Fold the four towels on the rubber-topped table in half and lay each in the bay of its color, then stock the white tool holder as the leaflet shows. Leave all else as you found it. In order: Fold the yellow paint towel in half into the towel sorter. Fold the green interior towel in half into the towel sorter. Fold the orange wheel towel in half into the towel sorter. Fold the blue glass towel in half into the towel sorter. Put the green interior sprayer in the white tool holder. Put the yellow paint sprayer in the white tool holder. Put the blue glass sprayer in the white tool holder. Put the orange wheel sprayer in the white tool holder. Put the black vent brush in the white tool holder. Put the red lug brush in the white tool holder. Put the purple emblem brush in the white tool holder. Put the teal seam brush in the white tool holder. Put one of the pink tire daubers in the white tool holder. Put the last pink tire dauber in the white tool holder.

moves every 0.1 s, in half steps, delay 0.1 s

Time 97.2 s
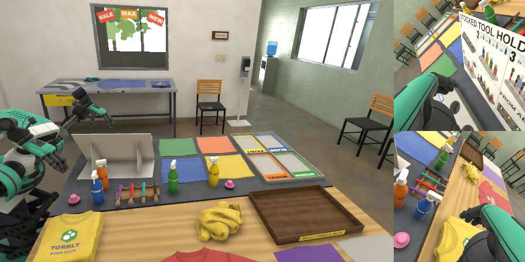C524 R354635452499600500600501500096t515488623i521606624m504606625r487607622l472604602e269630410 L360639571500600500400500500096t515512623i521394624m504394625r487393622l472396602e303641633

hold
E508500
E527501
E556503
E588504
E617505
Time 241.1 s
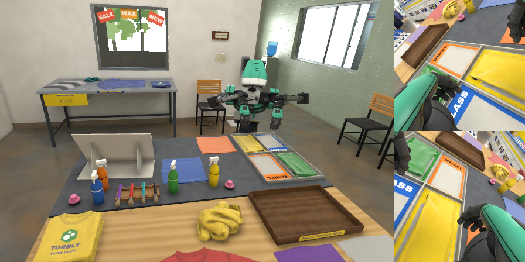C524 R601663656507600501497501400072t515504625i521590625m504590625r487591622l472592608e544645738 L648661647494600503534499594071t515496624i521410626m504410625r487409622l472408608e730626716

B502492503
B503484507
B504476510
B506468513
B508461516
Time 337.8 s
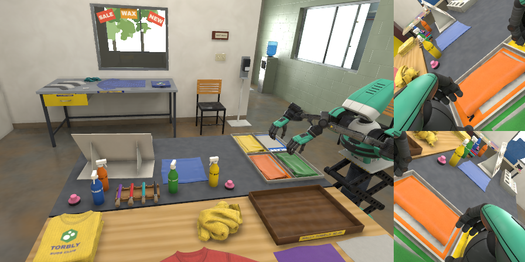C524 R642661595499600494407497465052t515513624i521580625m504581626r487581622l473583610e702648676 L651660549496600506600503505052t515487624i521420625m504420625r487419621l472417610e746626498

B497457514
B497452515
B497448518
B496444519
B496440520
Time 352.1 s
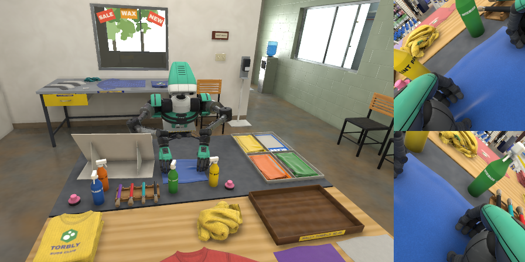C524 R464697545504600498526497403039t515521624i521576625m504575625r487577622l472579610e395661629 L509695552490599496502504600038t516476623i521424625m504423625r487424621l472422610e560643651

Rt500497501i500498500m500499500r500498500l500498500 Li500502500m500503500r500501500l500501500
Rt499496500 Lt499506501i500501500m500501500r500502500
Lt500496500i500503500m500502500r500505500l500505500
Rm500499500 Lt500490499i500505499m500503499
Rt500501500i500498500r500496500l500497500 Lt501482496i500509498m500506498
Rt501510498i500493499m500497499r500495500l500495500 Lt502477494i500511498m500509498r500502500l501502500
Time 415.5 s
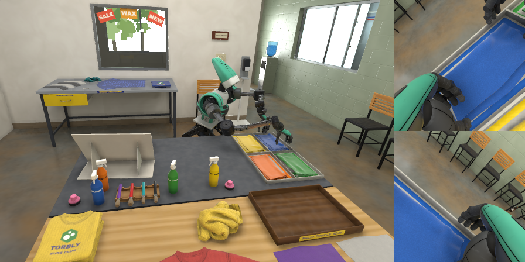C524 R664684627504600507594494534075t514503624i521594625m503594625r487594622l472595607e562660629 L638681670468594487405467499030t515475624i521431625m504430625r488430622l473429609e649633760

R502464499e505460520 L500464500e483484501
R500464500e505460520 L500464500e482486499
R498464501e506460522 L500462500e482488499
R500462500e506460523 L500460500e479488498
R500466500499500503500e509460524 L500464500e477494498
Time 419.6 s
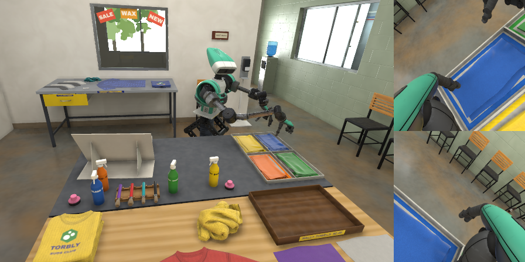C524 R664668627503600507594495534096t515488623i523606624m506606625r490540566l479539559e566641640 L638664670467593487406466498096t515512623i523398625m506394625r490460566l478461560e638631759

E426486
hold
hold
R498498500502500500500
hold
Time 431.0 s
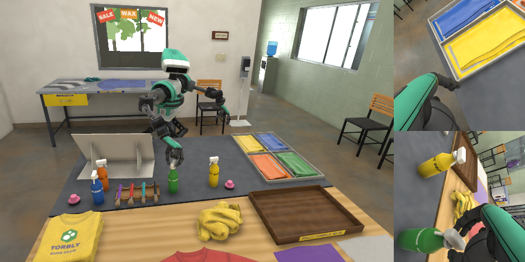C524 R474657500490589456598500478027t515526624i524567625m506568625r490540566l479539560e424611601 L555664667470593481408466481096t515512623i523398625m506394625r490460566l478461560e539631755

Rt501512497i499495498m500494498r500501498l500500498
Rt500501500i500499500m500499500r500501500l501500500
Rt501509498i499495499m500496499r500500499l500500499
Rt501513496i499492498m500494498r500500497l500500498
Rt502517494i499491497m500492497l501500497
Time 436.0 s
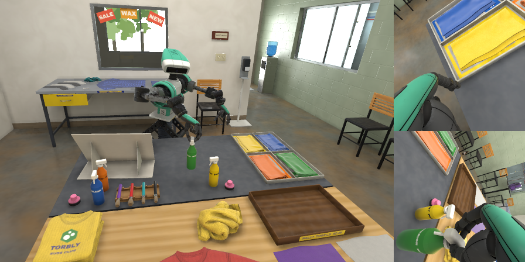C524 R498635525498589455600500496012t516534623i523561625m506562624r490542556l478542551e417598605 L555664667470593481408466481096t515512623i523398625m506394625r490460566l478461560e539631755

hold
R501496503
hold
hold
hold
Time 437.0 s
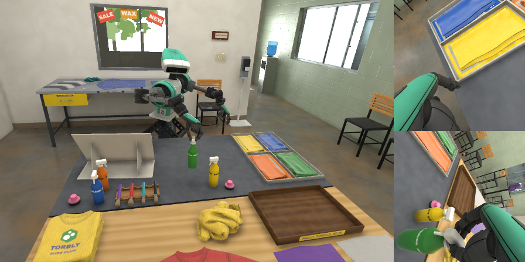C524 R499634526498589455600500496012t516534623i523561625m506562624r490542556l478542551e417600604 L555664667470593481408466481096t515512623i523398625m506394625r490460566l478461560e539631755

Re502530494
Re501526496
R499496502e503522497
Re503520497
R499496502499500502500
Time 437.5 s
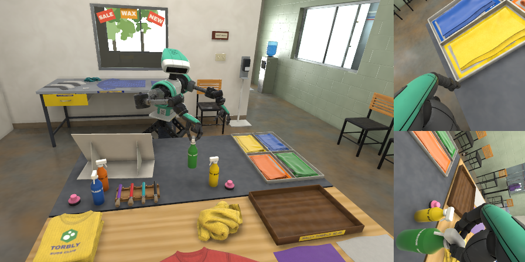C524 R499634526498589455600500496012t516534623i523561625m506562624r490542556l478542551e417607603 L555664667470593481408466481096t515512623i523398625m506394625r490460566l478461560e539631755

Re503514497
hold
Re503514497
hold
Re503512499 Le498502499
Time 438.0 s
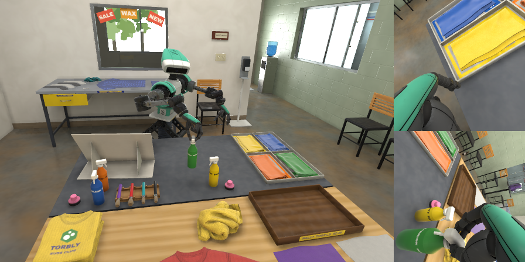C524 R499634526498589455600500496012t515534623i523561625m506562624r490542556l478542551e418611602 L555664667470593481408466481096t515512623i523398625m506394625r490460566l478461560e539631755

hold
R500494500e503510499
Re504514500 Le502496501
hold
hold
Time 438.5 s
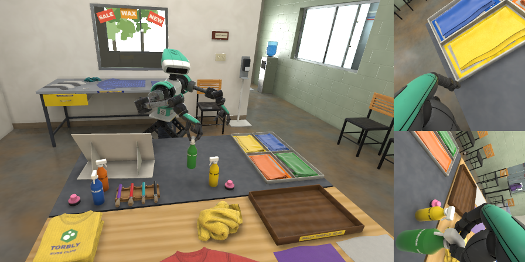C524 R499634526498589455600500496012t515534623i523561625m506562624r490542556l478542551e419614602 L555664667470593481408466481096t515512623i523398625m506394625r490460566l478461560e539632755

Re500508500
Re500508500
Re500508500
R499496502e507522498 Le499500502
Re508524501
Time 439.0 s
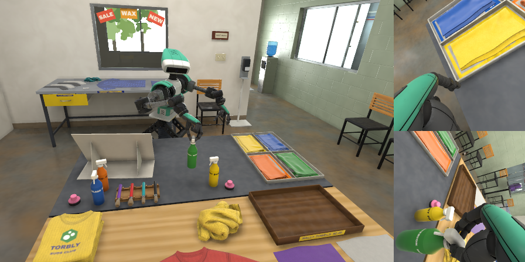C524 R499634526498589455600500496012t516534623i523561625m506562624r490542556l478542551e419614602 L555664667470593481408466481096t515512623i523398625m506394625r490460566l478461560e539631755

R501494503498500499500
Re509520499 Le500498500
R500496500
Re508512501
Rt504523490i498486494m499491496r500501499
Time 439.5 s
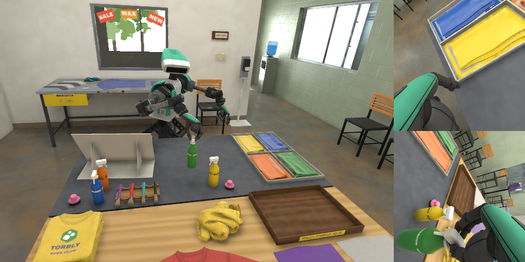C524 R499634526498589455600500496012t516534623i523561625m506562624r490542556l478542551e421619601 L555664667470593481408466481096t515512623i523398625m506394625r490460566l478461560e539630755

R499494502e508516501
hold
hold
hold
hold
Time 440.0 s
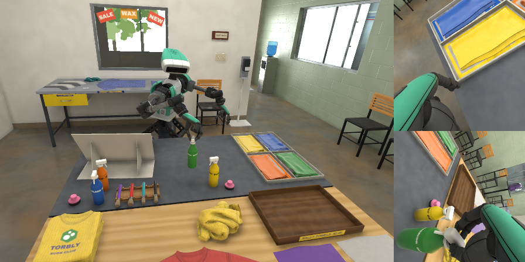C524 R499634526498589455600500496012t517534623i524561625m506562624r490543556l478542551e422621601 L555664667470593481408466481096t515512623i523398625m506394625r490460566l478461560e539630755

Rt502522491
L502498505
L512498513
L526500527500498500500
L538500541
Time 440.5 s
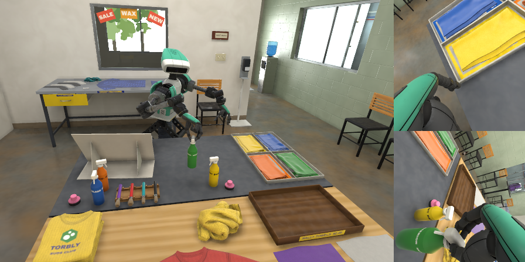C524 R499634526498589455600500496012t516534623i524561625m506562624r490543556l478542551e422621601 L557664669470593481408466481096t515512623i523398625m506394625r490460566l478461560e539630756

L551498556501496498500
L560498573499496497500
L566496588499496497500
L571494603501496496500
L574492617501494496500
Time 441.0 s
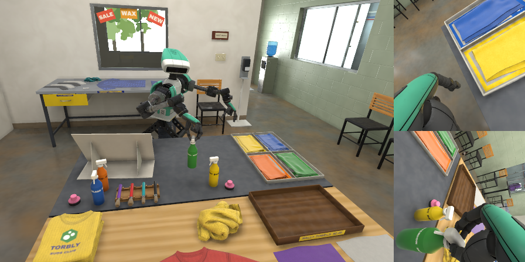C524 R499634526498589455600500496012t516534623i524561625m506562624r490543556l478542551e422621601 L573664687472594480408468478096t515512623i523398625m506394625r490460566l478461560e542631770

L575490632502494494500e496492597
L570486645505494493500e489486605
L564480656506494491500e480484606
L556476664506492491500e467488607
L545474672508492490500e459484606
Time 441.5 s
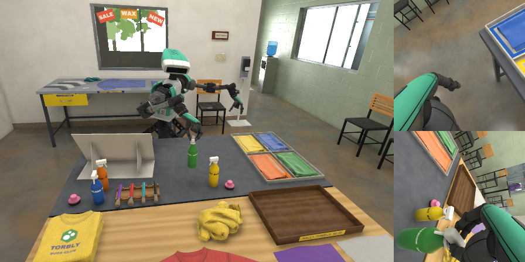C524 R499634526498589455600500496012t516534623i524561625m506562624r490543556l478542551e422622601 L594660725479596481408475472096t515512623i523398625m506394625r490460566l478461560e541629797

L533470674511494489500e448480604
L520466673511494489500e442476598
L507462668513494488500e435474590
Rt501522491 L496460664515494489500e429474582
L486458656516494491500
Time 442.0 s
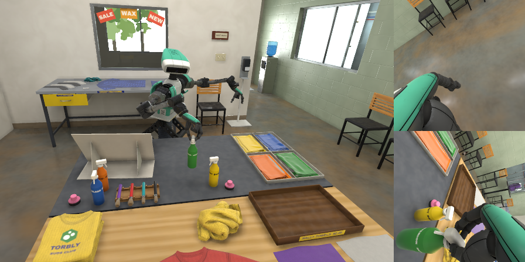C524 R499634526498589455600500496012t516534623i524561625m506562624r490543556l478542551e422621601 L603651771491599490407488464096t515512623i523398625m506394625r490460566l478461560e527624825

L478458644516494491500
L471458628516494493500
L469460612516496493500
L468464597515496495500
L470466583514496497500
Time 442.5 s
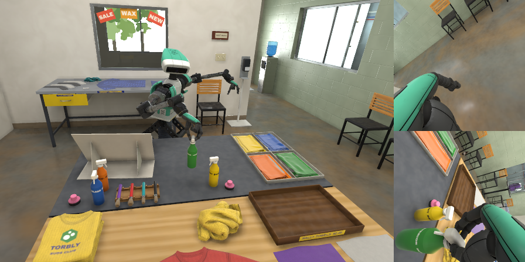C524 R499634526498589455600500496012t516534623i524561625m506562624r490543556l478542551e422621601 L597641807500600503409501459096t515512623i523398625m506394625r490460566l478461560e508616842

L471472568511496498500
L478478551510498497500
L484484535507498498500
L490490520
hold
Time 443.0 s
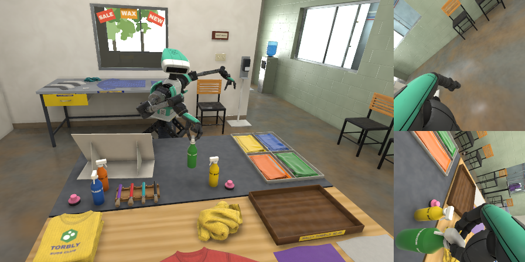C524 R499634526498589455600500496012t516534623i524561625m506562624r490543556l478542551e422621601 L592634823502599512410507457096t515512623i523398625m506394625r490460566l478461560e497612847

hold
hold
R499496502
R502490505
R507482509500496500500
R514470514500494500500
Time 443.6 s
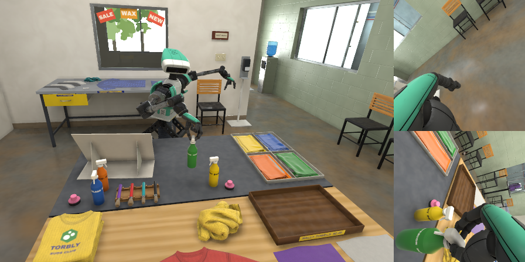C524 R499634526498589455600500496012t516534623i524561625m506562624r490543556l478542551e422621601 L592634823502599512410507457096t515512623i523398625m506394625r490460566l478461560e496612847

R520462521500492500500
R527452530500490500500
R538448541501486498500
R548444553501482498500
R558446566500480500500
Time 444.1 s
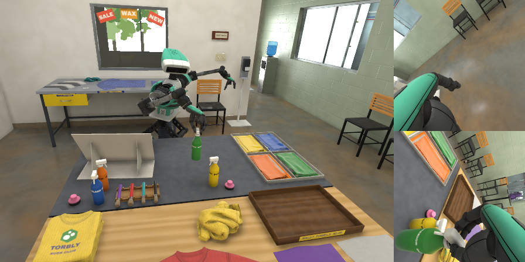C524 R506624532502589455600500505012t516534623i524561625m506562624r490543556l478542551e425614600 L592634823502599512410507457096t515512623i523398625m506394625r490460566l478461560e496612847

R569448581500476500500e527458498
R581456596501470498500e533468498
R587468611503466499500e540482496
R591478626501464498500e546488497
R590492638500462500500e546496499
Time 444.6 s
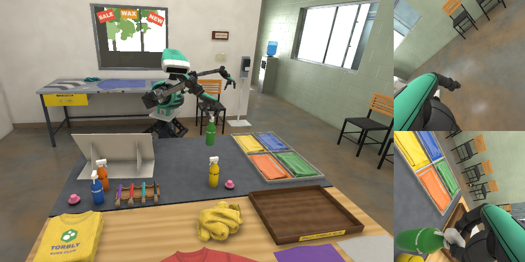C524 R527611555513589457596500529012t516534623i524561625m506562624r490543556l478542551e432604600 L592634823502599512410507457096t515512623i523398625m506394625r490460566l478461560e496612847

R584502649501460498500e546504499
R573512653503458499500e543508500
R562522655503458499500e545512500
R549528654501460498500e546520503 Le500500500
R535532651500460500500e545526505
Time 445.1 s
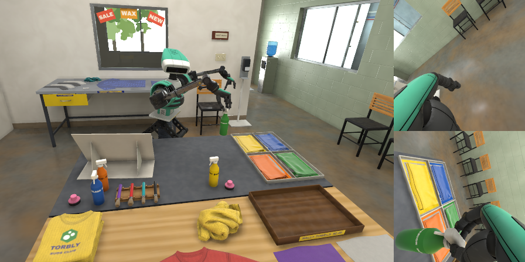C524 R551614594528589465578499562012t515534623i524561625m506562624r490543556l478542551e445605600 L592634823502599512410507457096t515512623i523398625m506394625r490460566l478461560e496612847

R523532644502462501500e543528506
R513532638503464499500e545538507
R501528629501466498500e539536509
R493528617500468500500e541540512
R487518604503472499500e536536512
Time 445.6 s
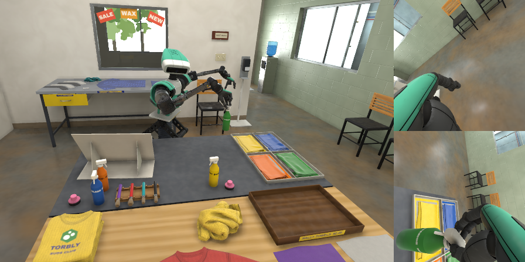C524 R558623633538590477552499585012t516534623i524561625m506562624r490543556l478542551e457614601 L592635823501599512410507457096t515512623i523398625m506394625r490460566l478461560e496612847

R481520592502476501500e534538513
R481512576500480500500e529534514
R483508560500484500500e523528511
R485506544502488501500e518522509
R490502526502492501500e510514506
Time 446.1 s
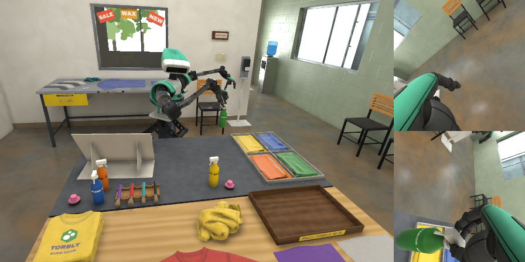C524 R555628657542590486533499594012t515534623i524561625m506562624r490543556l478542551e466623604 L592634823502599512410507457096t515512623i523398625m506394625r490460566l478461560e496612847

hold
hold
hold
hold
hold
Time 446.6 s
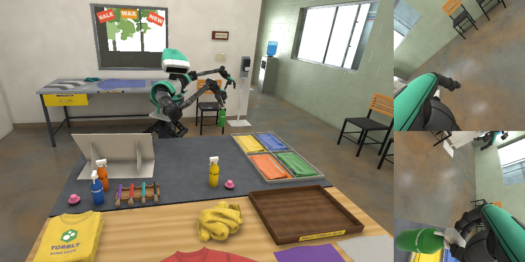C524 R554628661543590489530498595012t515534623i524561625m506562624r490543556l478542551e467625605 L592634823502599512410507457096t515512623i523398625m506394625r490460566l478461560e496612847

hold
hold
B500500499
B500500496
R498498499 B500500491
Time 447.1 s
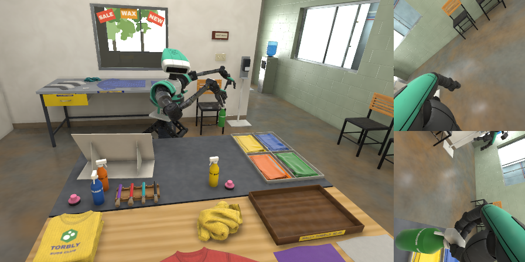C524 R554628661543590489530498595012t515534623i524561625m506562624r490543556l478542551e467625605 L592634823502599512410507457096t515512623i523398625m506394625r490460566l478461560e497612847

B500501485
B500501479
B500502474
B501502468
B501502463
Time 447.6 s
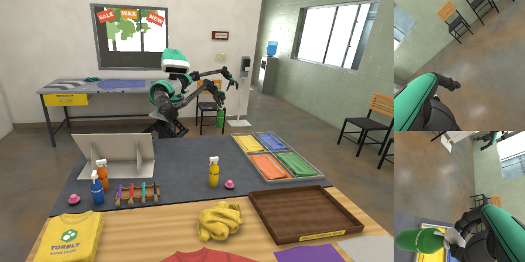C524 R549628654542590486536498593012t515534623i524561625m506562624r490543556l478542551e459625604 L598634814502599512407507463096t515512623i523398625m506394625r490460566l478461560e504612844

Ri497485495m500490496 L500500500 B501502458
R498498500 B501503453
B501503448
B501503444
B501503439
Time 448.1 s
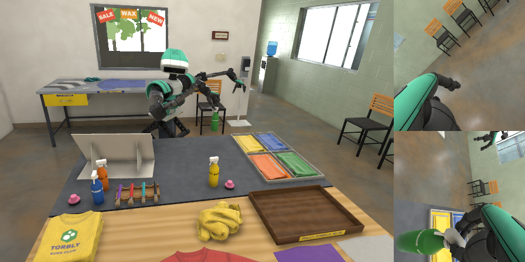C524 R536628639539590479551498586012t515534623i522561625m506562624r490543556l478542551e439625604 L611634788504599511403507479096t515512623i523398625m506394625r490460566l478461560e523612834

B501504435
B501504432
B501504429
B501504425
B502504422
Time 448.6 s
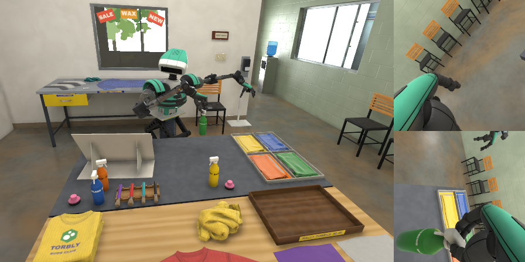C524 R513628621532590470571498571012t515534623i522561625m506562624r490543556l478542551e410625611 L622634747507599510400507503096t515512623i523398625m506394625r490460566l478461560e548612813

B502504420
B502505419
B501505417
B501504415
B502504414
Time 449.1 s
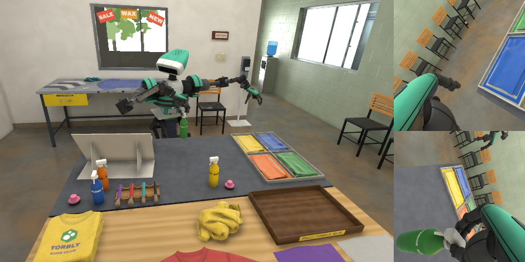C524 R479628607522590462589498546012t515534623i522561625m506562624r490543556l478542551e378625629 L621634695510599508406507533096t515512623i523398625m506394625r490460566l478461560e570612780

B502505414
B502505414
B502505414
B502505414
B501505415
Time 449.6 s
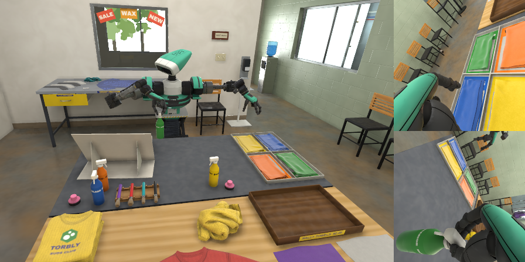C524 R440628604509590457599498516012t515534623i522561625m506562624r490543556l478542551e351625657 L603634642512599504421507561096t515512623i523398625m506394625r490460566l478461560e582612738

B501504417
B502504419
Rt501521492i499484494 B502504421
B501504423
B501504426
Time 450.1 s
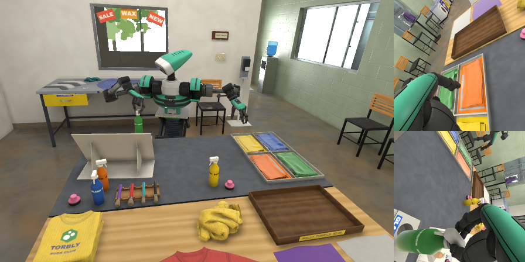C524 R404628614495590456599498484012t515534623i523561625m506562624r490543556l478542551e336625691 L570634600512599500444507583096t515512623i523398625m506394625r490460566l478461560e580612698

B501504429
B501504432
Rt503523491i497486494 B501504436
B501504440
B501503445
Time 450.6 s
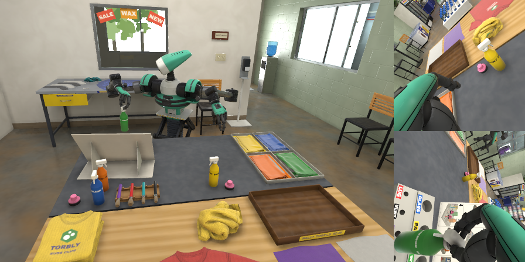C524 R377628630484590459591498459012t514533623i524560625m506562624r490543556l478542551e331625723 L533634573512599497468507594096t515512623i523398625m506394625r490460566l478461560e568612665

B501503449
B501502454
B501502458
B501502464
B501502469
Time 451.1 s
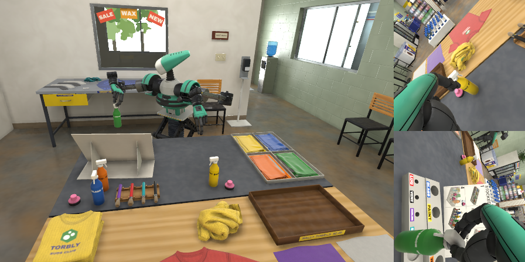C524 R360628646476590463582498443012t514533623i523560625m506562624r490543556l478542551e333625746 L504634561511599495486507599096t515512623i523398625m506394625r490460566l478461560e555612645

B500502474
B500501480
B500501486
B500500491
Rt504523491
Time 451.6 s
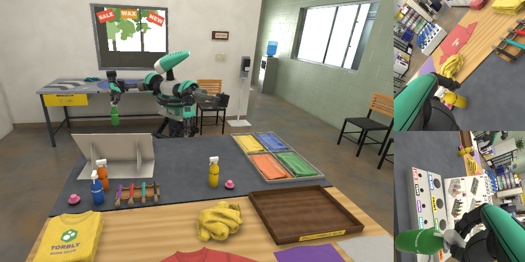C524 R354628654473590465577498436012t514533623i523560625m506562624r490543556l478542551e336625756 L489634557511599494495507600096t515512623i523398625m506394625r490460566l478461560e548612635

hold
hold
hold
E507500
E526500
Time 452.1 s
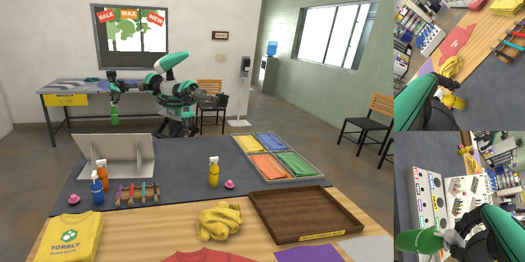C524 R353628655473590465576498435012t515533623i523560625m506561624r490543556l478542551e336625757 L488634557511599494495507600096t515512623i523398625m506394625r490460566l478461560e547612635

E555500
E587500
E616500
E638500
E654500
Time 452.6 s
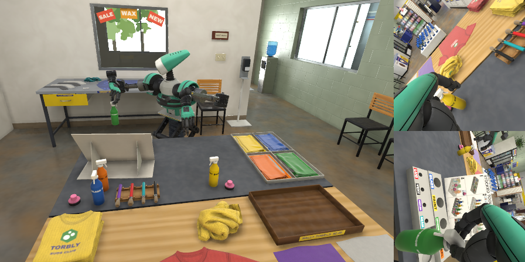C524 R353628655473590465576498435012t515533623i523560625m506561624r490543556l478542551e336625757 L488634557511599494495507600096t515512623i523398625m506394625r490460566l478461560e547612635

E661500
E659500
E648500
E629500
E603500
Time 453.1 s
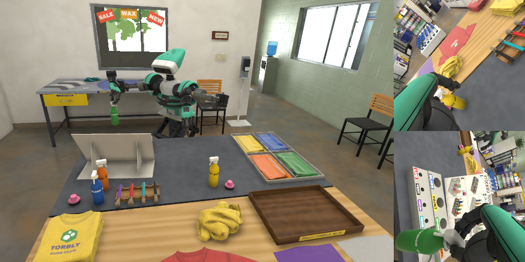C524 R353628655473590465576498435012t515533623i523560625m506561624r490543556l478542551e336625757 L488634557511599494495507600096t515512623i523398625m506394625r490460566l478461560e547612635

E571500
hold
hold
hold
hold
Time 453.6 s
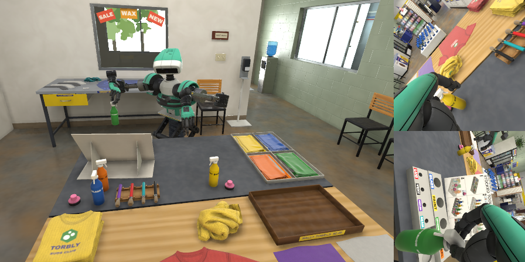C524 R353628655473590465576498435012t515533623i523560625m506561624r490543556l478542551e336625757 L488634557511599494495507600096t515512623i523398625m506394625r490460566l478461560e547612635

hold
Rt505523491
hold
L504500498i500498499m500501500
L510500491500498500500t500493502i500501501m500504501l501500499
L519500483502496500500t500499500i501498499m500501500l501500500
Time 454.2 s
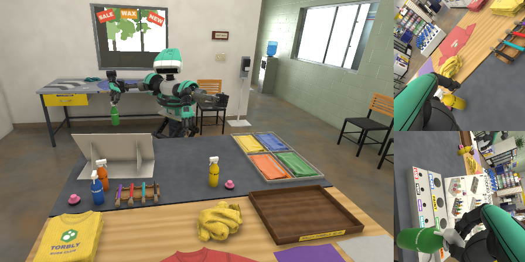C524 R353628655473590465576498435012t517533624i523560625m506561624r490543556l478542551e336625757 L488634556511599494495507600096t515512623i523399626m506394625r490460566l478461560e547612635

L531500470502496498500t500496501i501501500m500504500
L540502460502494498500t500488502i500503501m500505500r500499499l500500499
L550502451502492498500t500497501i500501500m500501500r500499500l500500499
L557502445502490498500t500497500i500503500m500504500l500500501
Rt502523491 L559504443502490496500t500500499i500502499m500504500r500500501l500500501
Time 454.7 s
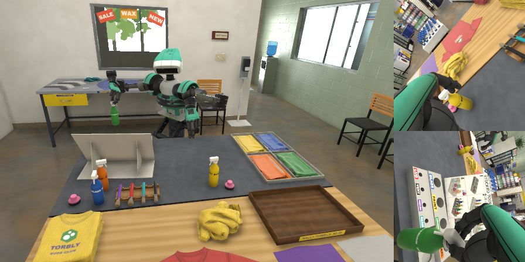C524 R353628655473590465576498435012t517533624i523560625m506561624r490543556l478542551e336625757 L497635547512599496490505599086t515502626i524401626m506400626r490460565l479461559e546613633

L559504441502490496500i500503500
L557504443502490498500t500498500i500503500m500505500
L553504447502492498500t500497500i500504500
L548504453502494496500t500497500m500505500
L540504462500494496500t500497500i500503500m500505500
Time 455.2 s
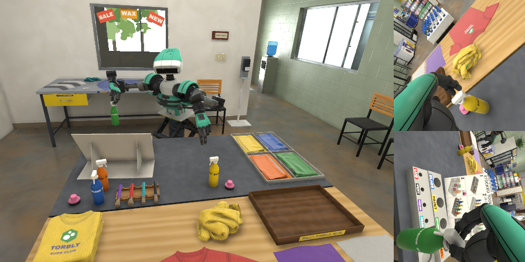C524 R353628655473590465576498435012t516533624i523560625m506561624r490543556l478542551e336625757 L512636531514599501482502598079t515500625i524406626m506407625r490460566l478461560e538616627

L532506470500494498500t500497500i500504500m500505500
L529508474t500497500m500505500
L529512474500496498500i500504500m500504500
L529516474500494498500t500497500i500504500m500505500
L525518475i500504500
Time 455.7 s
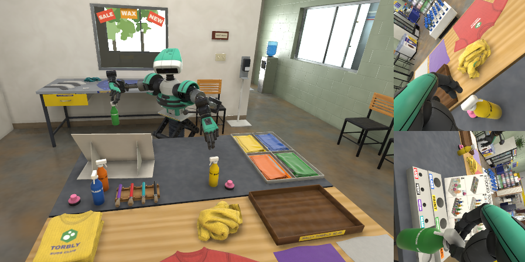C524 R353628655473590465576498435012t516533624i523560625m506561624r490543556l478542551e336625757 L521639522516599503477500597068t515496625i524411626m506414626r490460566l478461560e532617622

L525518479500496500500t500493500i500504500m500504500
L523518481500496498500t500497500i500504500
L519518483t500497500i500504500m500503500
L517514485500498498500t500497500i500505500
L513512487i500505500m500504500
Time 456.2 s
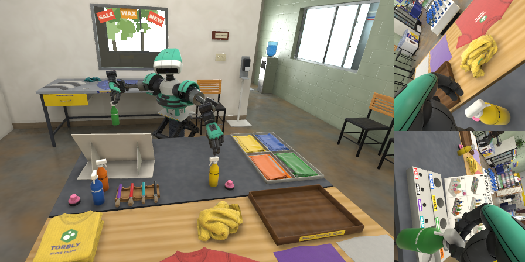C524 R353628655473590465576498435012t516533624i523560625m506561624r490543556l478542551e336625757 L526644516517599505474500597057t515490625i524418626m506419626r490460566l478461560e526617619

L510508491t500497500
L506504496t500496500
Lt500496500
Lt500494499i500504499m500503499r500500499l500500499
Rt501523491m500492496 Lt500498500i500501500m501500500
